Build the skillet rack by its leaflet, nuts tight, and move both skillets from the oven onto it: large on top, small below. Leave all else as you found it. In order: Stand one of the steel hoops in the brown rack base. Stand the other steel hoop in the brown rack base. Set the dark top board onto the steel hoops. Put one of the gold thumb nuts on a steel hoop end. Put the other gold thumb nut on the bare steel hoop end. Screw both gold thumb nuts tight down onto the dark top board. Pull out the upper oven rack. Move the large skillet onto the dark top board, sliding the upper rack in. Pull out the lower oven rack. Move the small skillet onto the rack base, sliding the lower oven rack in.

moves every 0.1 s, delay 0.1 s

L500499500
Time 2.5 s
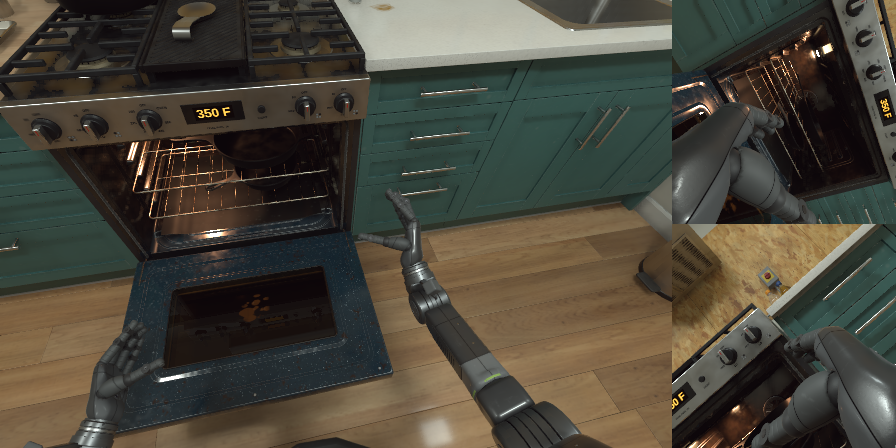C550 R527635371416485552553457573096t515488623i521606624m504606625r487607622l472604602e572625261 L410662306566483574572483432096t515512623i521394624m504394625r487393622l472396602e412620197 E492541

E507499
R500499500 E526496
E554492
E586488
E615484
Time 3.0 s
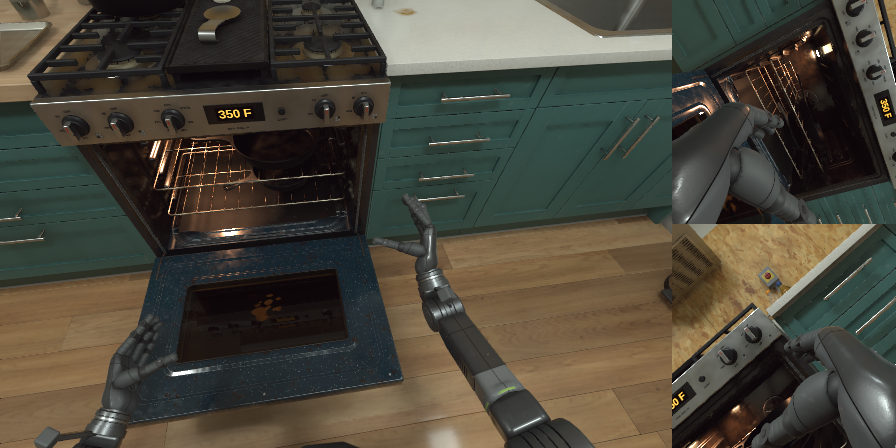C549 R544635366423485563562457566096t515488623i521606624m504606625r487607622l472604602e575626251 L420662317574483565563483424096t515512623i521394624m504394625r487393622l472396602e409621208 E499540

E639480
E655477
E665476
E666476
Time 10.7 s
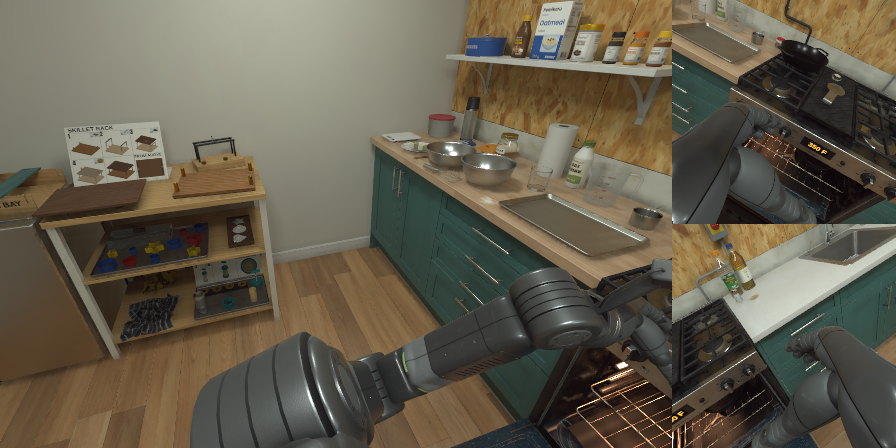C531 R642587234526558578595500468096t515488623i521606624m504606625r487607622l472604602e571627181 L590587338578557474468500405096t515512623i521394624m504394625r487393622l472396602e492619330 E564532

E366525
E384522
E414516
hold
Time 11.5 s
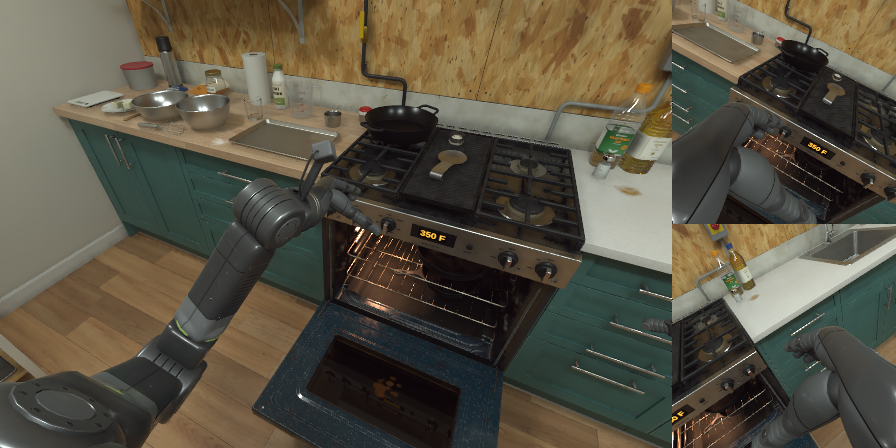C538 R613585314478558579596500527096t515488623i521606624m504606625r487607622l472604602e585624230 L512584370579557522527500404096t515512623i521394624m504394625r487393622l472396602e436617309 E530538

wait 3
B500502501
B501506502
B501510503
B501514504
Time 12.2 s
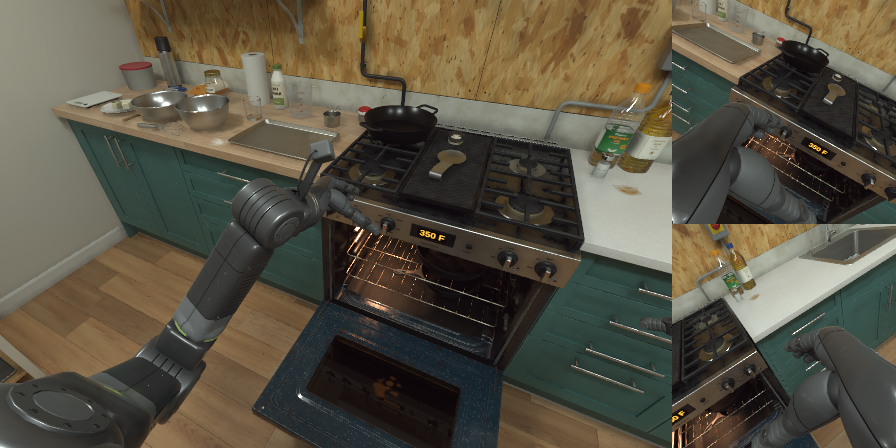C538 R613585314477557579596500527096t515488623i521606624m504606625r487607622l472604602e584624230 L512584371579557522527500404096t515512623i521394624m504394625r487393622l472396602e435617309 E530538

B501518506
B502522508
B502525509
B503528509
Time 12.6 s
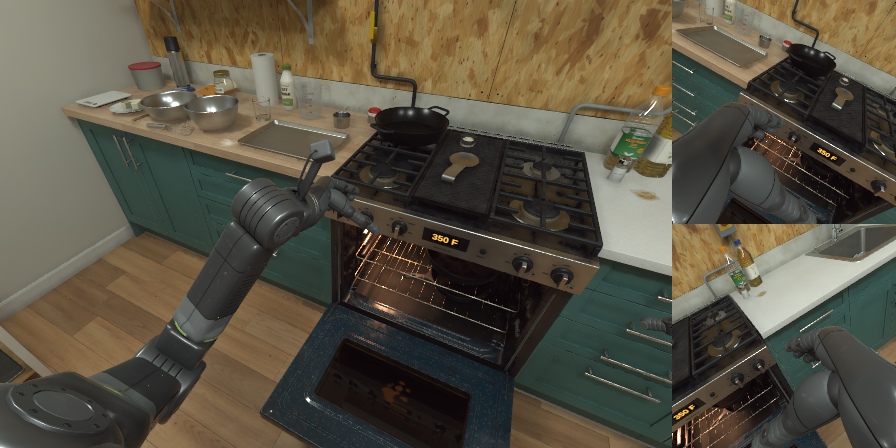C538 R613585314477557579596500527096t515488623i521606624m504606625r487607622l472604602e585624230 L512584371579557522527500404096t515512623i521394624m504394625r487393622l472396602e436617309 E530538

B503532510
B503536512
B503539513
B503542514
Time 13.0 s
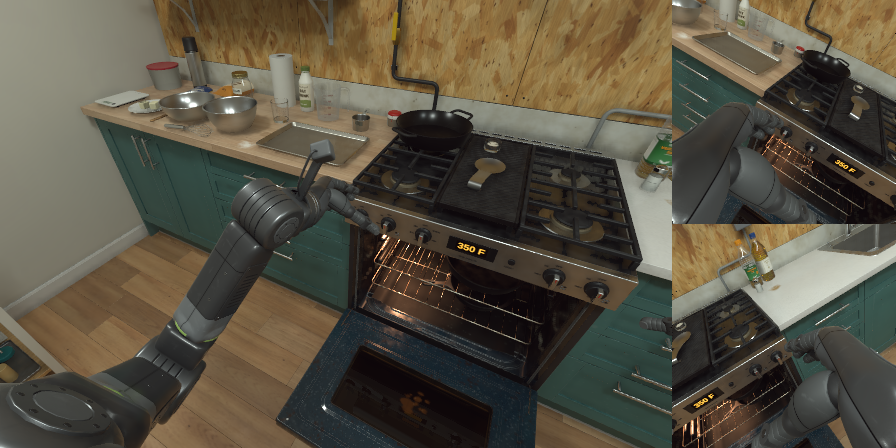C538 R613585314477557579596500527096t515488623i521606624m504606625r487607622l472604602e582624232 L512584371579557522527500404096t515512623i521394624m504394625r487393622l472396602e433617310 E530538

B503544515
B504547516
B504550517
B504554518
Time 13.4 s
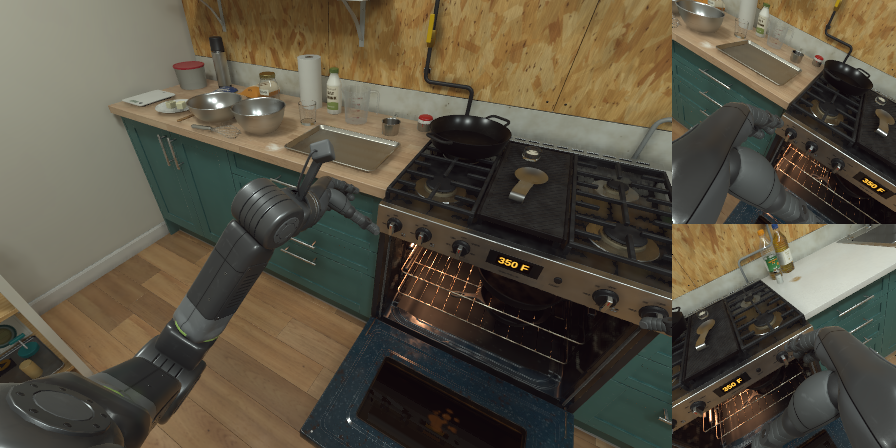C538 R613585314477557579596500527096t515488623i521606624m504606625r487607622l472604602e582624232 L512584371579557522527500404096t515512623i521394624m504394625r487393622l472396602e433617310 E530538

B504556518
B505559519
B505560520
B504562521
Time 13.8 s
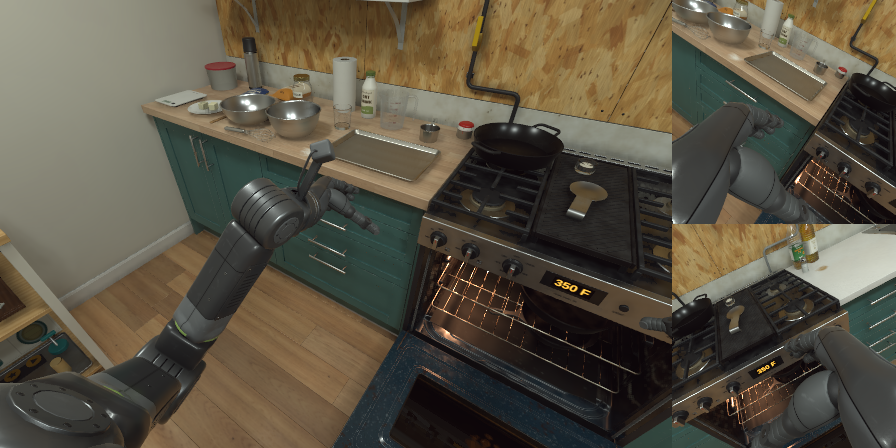C538 R613585314477558579596500527096t515488623i521606624m504606625r487607622l472604602e582624233 L512584371579557522527500404096t515512623i521394624m504394625r487393622l472396602e432617310 E530538

B504563521
B505565522
B505568523
B505569523
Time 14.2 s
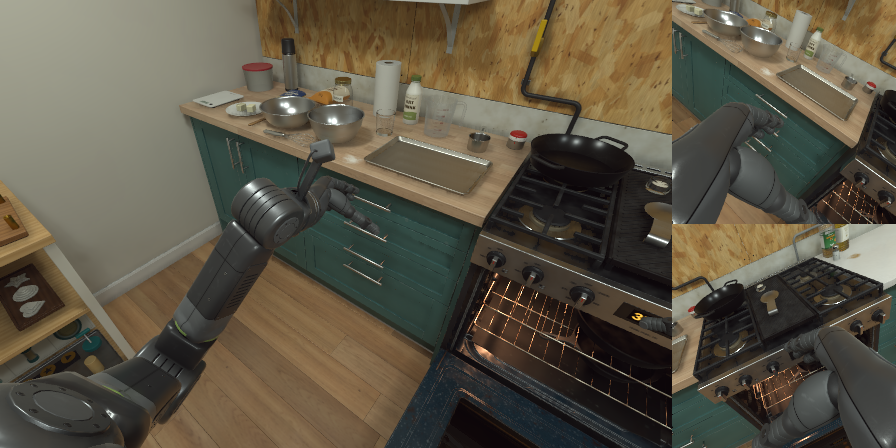C538 R613585314477557579596500527096t515488623i521606624m504606625r487607622l472604602e581624233 L512584371579557522527500404096t515512623i521394624m504394625r487393622l472396602e432617310 E530538

B505570523
B505571523
B505570524
B505570524
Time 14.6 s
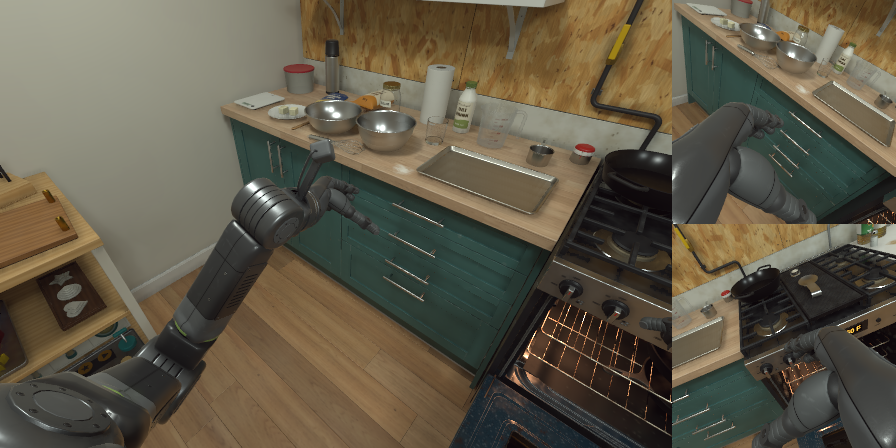C538 R613585314478558579596500527096t515488623i521606624m504606625r487607622l472604602e585624229 L512584370579557522527500404096t515512623i521394624m504394625r487393622l472396602e436617308 E530538

B505572524
B505572524
B505571524
B505571524
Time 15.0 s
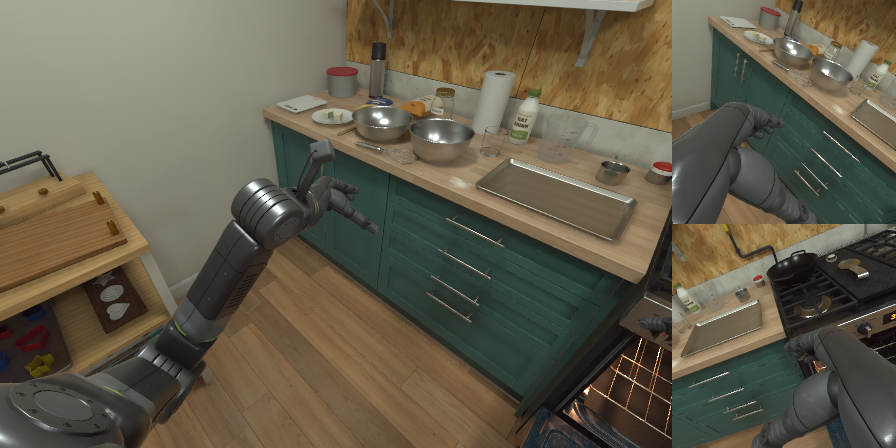C538 R613585314477558579596500527096t515488623i521606624m504606625r487607622l472604602e585624230 L512584370579557522527500404096t515512623i521394624m504394625r487393622l472396602e436617309 E530538

B505570523
B505570523
B505569523
B505568522
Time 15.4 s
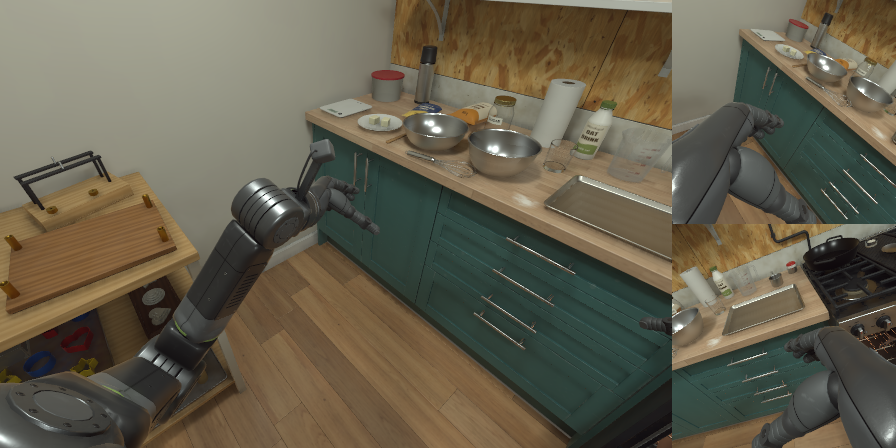C538 R613585314478558579596500527096t515488623i521606624m504606625r487607622l472604602e582624233 L512584370579557522527500404096t515512623i521394624m504394625r487393622l472396602e432617310 E530538

B505567522
B505564521
B505562521
B505561521
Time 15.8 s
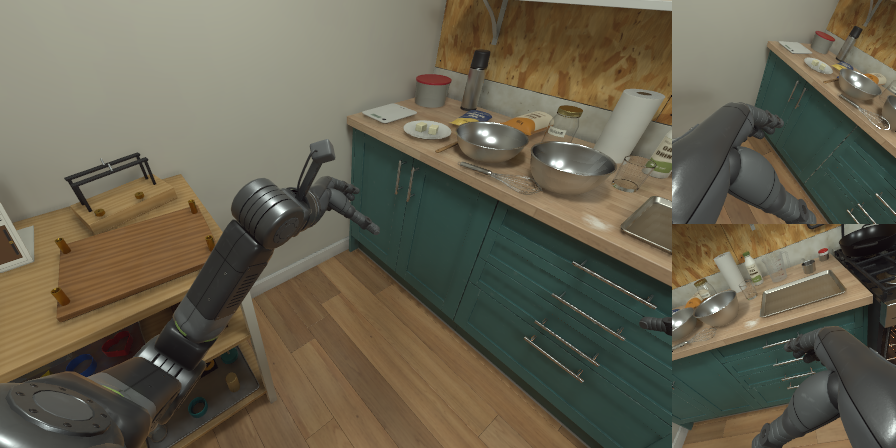C538 R613585314478558579596500527096t515488623i521606624m504606625r487607622l472604602e582624232 L512584370579557522527500404096t515512623i521394624m504394625r487393622l472396602e433617310 E530538

B504559520
B504556519
B504554518
B504551517
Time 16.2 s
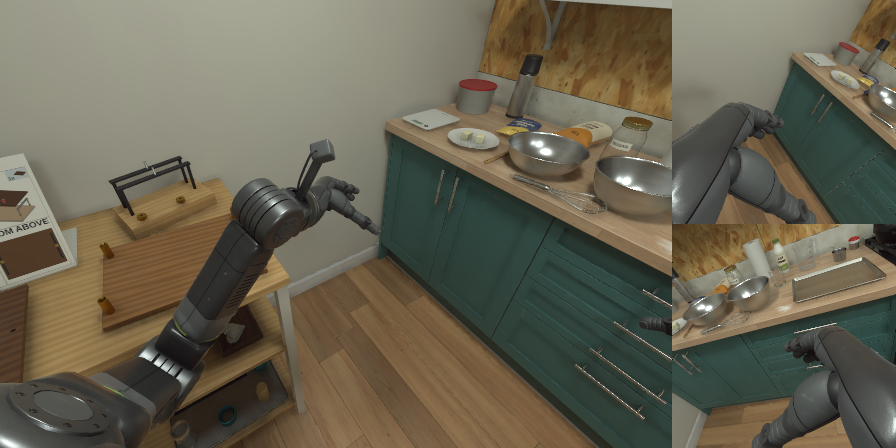C538 R613585314478558579596500527096t515488623i521606624m504606625r487607622l472604602e585624230 L512584370579557522527500404096t515512623i521394624m504394625r487393622l472396602e436617308 E530538

B504548516
B504545515
B503543514
B503539513
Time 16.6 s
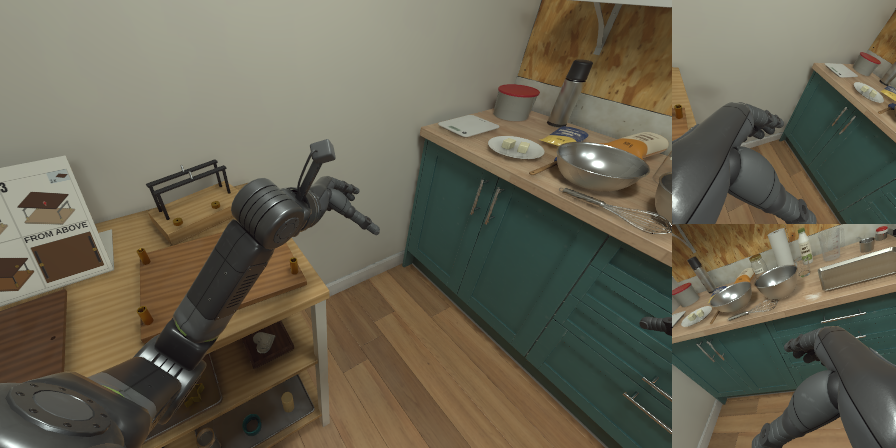C538 R613585314478558579596500527096t515488623i521606624m504606625r487607622l472604602e585624229 L512584370579557522527500404096t515512623i521394624m504394625r487393622l472396602e436617308 E530538

B503536512
B503533511
B503530510
B502526509
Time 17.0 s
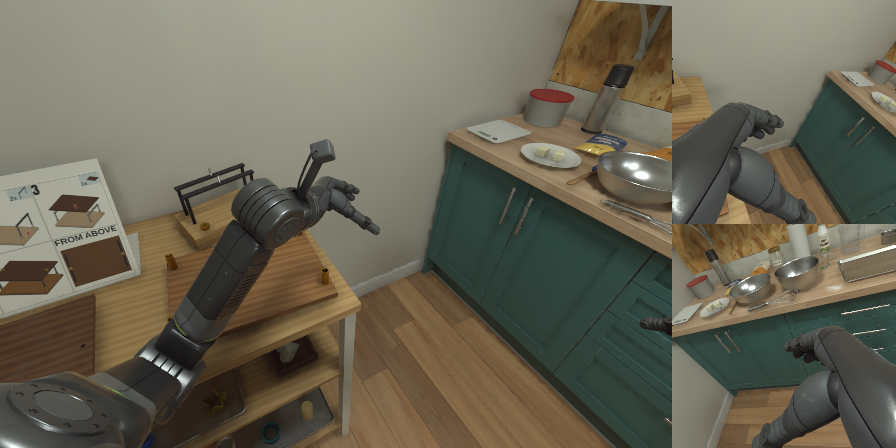C538 R613585314478558579596500527096t515488623i521606624m504606625r487607622l472604602e585624230 L512584370579557522527500404096t515512623i521394624m504394625r487393622l472396602e436617308 E530538

B502521507
B502518506
B501514505
B501511504
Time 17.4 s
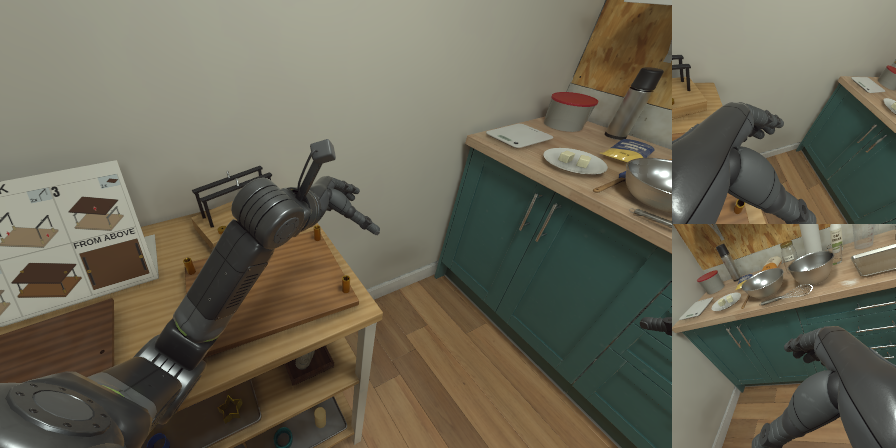C538 R614585314478558579596500527096t515488623i521606624m504606625r487607622l472604602e585624230 L512584370579557522527500404096t515512623i521394624m504394625r487393622l472396602e436617309 E530538

B501507502
B500504501
hold
hold
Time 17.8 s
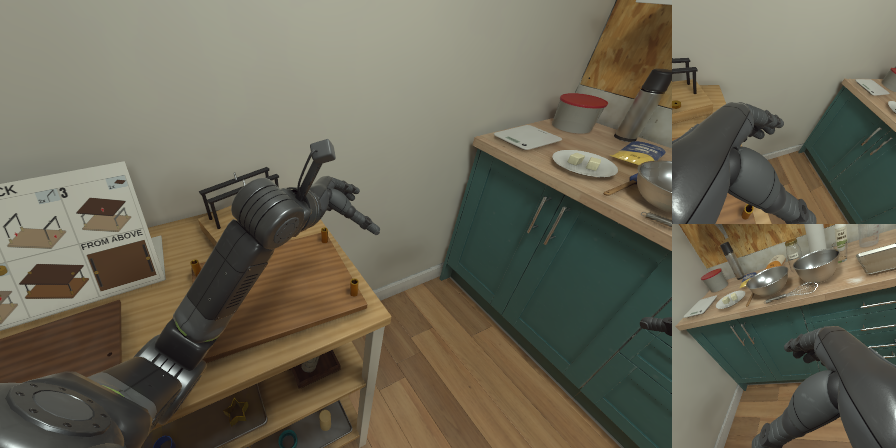C538 R613585314478558579596500527096t515488623i521606624m504606625r487607622l472604602e585624229 L512584370579557522527500404096t515512623i521394624m504394625r487393622l472396602e436617308 E530538

hold
hold
hold
hold
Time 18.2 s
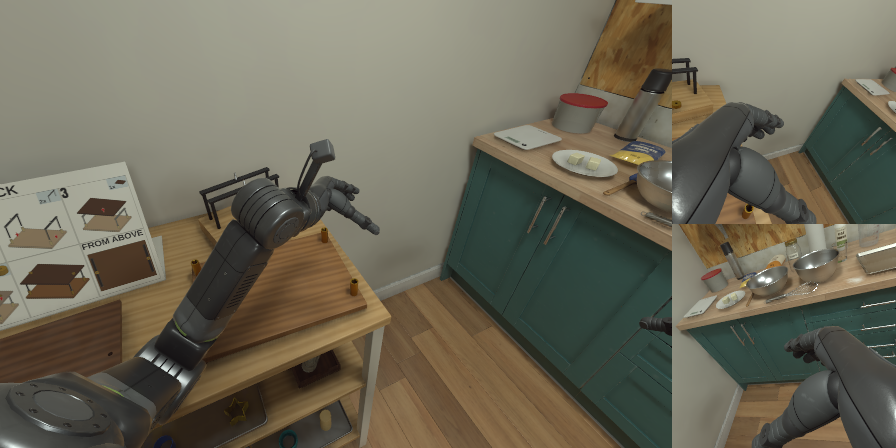C538 R613585314478558579596500527096t515488623i521606624m504606625r487607622l472604602e585624230 L512584371579557522527500404096t515512623i521394624m504394625r487393622l472396602e436617309 E530538

B504502507
B512508521
B522514539
B531520553
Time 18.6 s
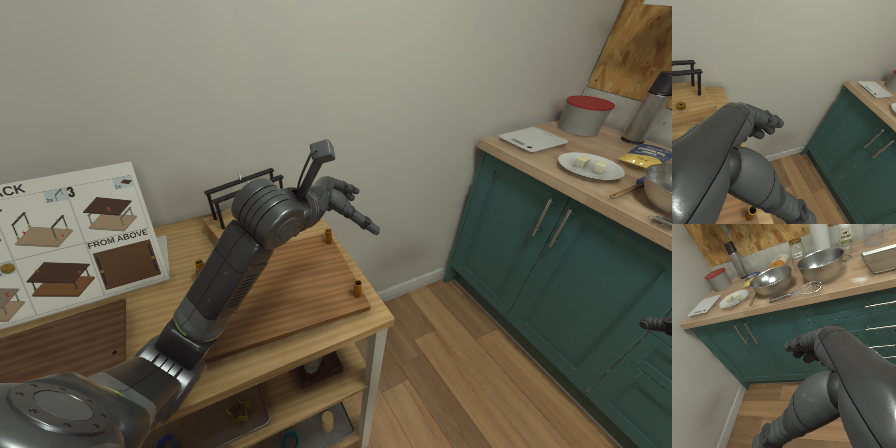C538 R613584315477557579596500527096t515488623i521606624m504606625r487607622l472604602e584624235 L512583371579557523527501404096t515512623i521394624m504394625r487393622l472396602e434617311 E530538

B537524563
B539526568
B538525567
B534523561
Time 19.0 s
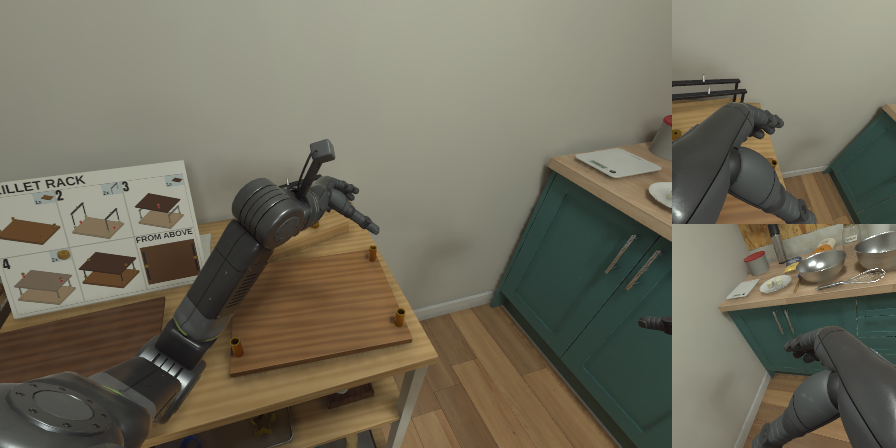C538 R613585314477558578596500527096t515488623i521606624m504606625r487607622l472604602e584624229 L512585370579557522527500404096t515512623i521394624m504394625r487393622l472396602e435617308 E530538

B527518548
B519513534
B509506517
hold
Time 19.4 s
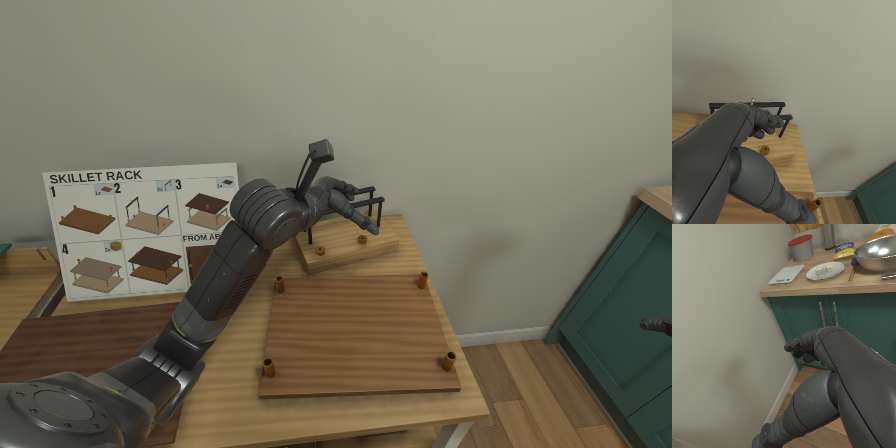C538 R613585313478558578596500527096t515488623i521606624m504606625r487607622l472604602e585624228 L512585370579557522527500404096t515512623i521394624m504394625r487393622l472396602e436617307 E530538

hold
hold
hold
hold
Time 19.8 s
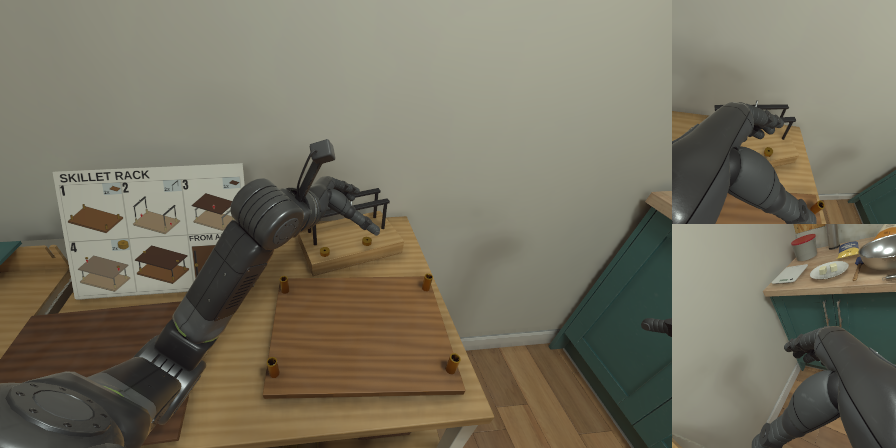C538 R613585314478557579596500527096t515488623i521606624m504606625r487607622l472604602e585624231 L512584371579557522527500404096t515512623i521394624m504394625r487393622l472396602e436617310 E530538

hold
hold
hold
hold
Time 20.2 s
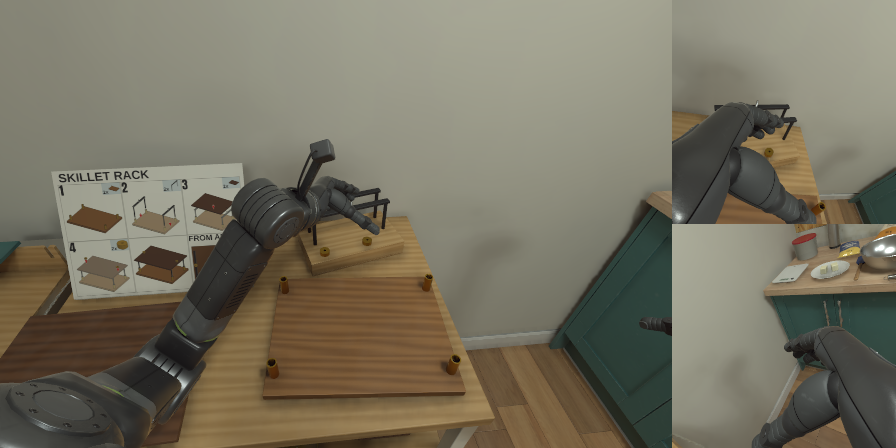C538 R613585314478558579596500527096t515488623i521606624m504606625r487607622l472604602e585624230 L512584371579557522527500404096t515512623i521394624m504394625r487393622l472396602e436617308 E530538

hold
hold
Li499500500m500513500r500505501
Li497500500m500539491r500528499l501515506
Li495500500m501557468r501560478l505546502
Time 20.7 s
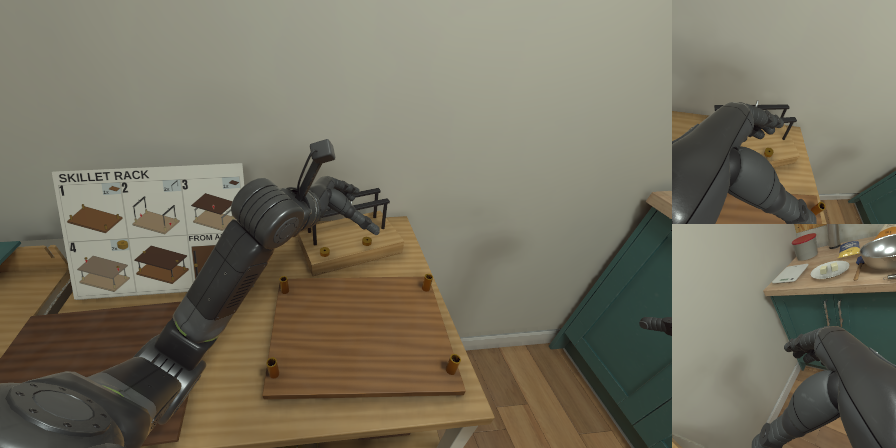C538 R613585314478558579596500527096t515488623i521606624m504606625r487607622l472604602e585624230 L512584370579557522527500404096t515512623i521394624m504401625r488396622l472396602e436617309 E530538

Li495500500m502548453r502560452l507564478
Lm502525459r504537447l506549454
Ll503522458
Lm501501492l500501478
